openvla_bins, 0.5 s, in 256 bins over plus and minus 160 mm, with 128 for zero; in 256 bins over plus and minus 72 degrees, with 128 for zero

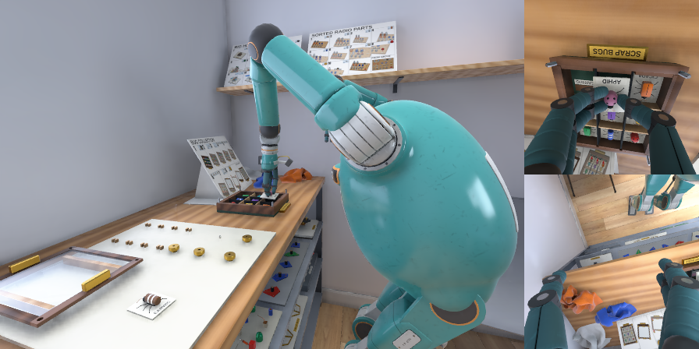R 324 -165 1173, 3 98 17, -52 17 -84, 126, tips 0 -75 146, 12 74 147, -12 74 147. L 28 62 975, 0 95 31, -33 29 -90, 11, tips 0 16 145, 12 -13 146, -12 -13 146. Base. Camera 299, -3 -98 -17

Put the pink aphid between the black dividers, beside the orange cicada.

128 128 128 128 128 128 255 128 128 128 128 128 128 128 128 128 128 130 128 128 128 128 0 128 128 128 128 128 128 128 128 128 128 128 128
